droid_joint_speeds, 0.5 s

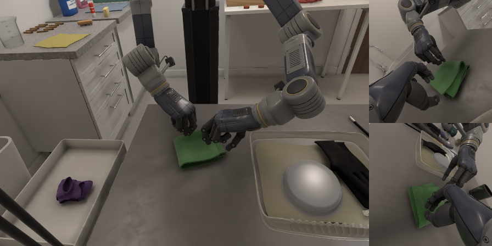R joints -9 25 -3 83 30 -84 -49, 501 -22 817, 1 0 -100, 42 91 1, 4, tips 16 38 123, 23 57 125, 6 57 124, -10 41 66, -22 39 59. L joints 19 61 -59 32 105 -84 -102, 575 84 833, -1 -32 -95, 18 93 -32, 40, tips 15 -19 125, 24 -74 125, 7 -74 126, -10 -40 66, -22 -39 60. Torso joints 571. Base. Camera 1062 78 1267, -79 -14 -60, -11 99 -8

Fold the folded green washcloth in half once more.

[0.01, -0.05, 0.00, -0.11, 0.01, 0.12, -0.09, 0.90, -0.002, -0.012, 0.006, 0.002, 0.009, 0.004, 0.000, 0.009, 0.004, 0.000, -0.001, 0.003, 0.000, 0.000, 0.001, -0.24, 0.01, 0.06, -0.43, 0.02, -0.04, -0.34, 0.59, 0.000, 0.000, 0.000, 0.000, 0.000, 0.000, 0.000, 0.000, 0.000, 0.000, 0.000, 0.000, 0.000, 0.000, 0.000, 0.000, 0.000, 0.000, 0.000]
